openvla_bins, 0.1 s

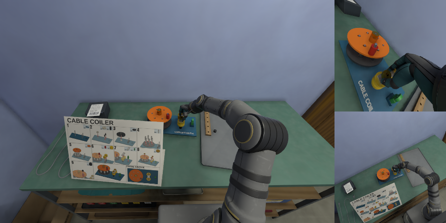R 84 34 810, -18 75 64, -36 -66 66, 12, tips 14 21 104, 13 54 106, 6 37 53. Base. Camera 674, 0 -74 -68

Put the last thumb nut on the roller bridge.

128 129 129 128 128 128 0 128 128 128 128 128 128 128 128 128 128 128 128
